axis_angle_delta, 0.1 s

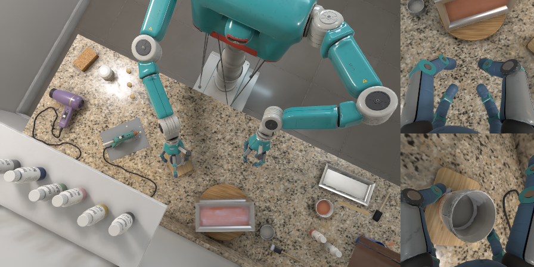R 671 -10 77, 53 31 -79, 51 -86 0, 78, tips 0 -46 123, 92 0 112, 0 45 123, -92 0 112. L 528 269 181, 64 9 -76, 63 -63 46, 46, tips 0 29 123, 29 0 123, 0 -30 123, -29 0 123. Camera 624 88 1173, -10 -5 -99, -44 90 0

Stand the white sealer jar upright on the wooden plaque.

right position: -0.7 -0.4 1.0; gripper: 9.9; thumb: 0.0 -1.1 0.0; index: 0.4 0.0 -0.3; middle: 0.0 1.2 0.0; ring: -0.3 0.0 -0.3
left position: 0.0 0.0 0.0; gripper: 4.6; index: 0.0 0.0 0.0; middle: 0.0 0.0 0.0; ring: 0.0 0.0 0.0
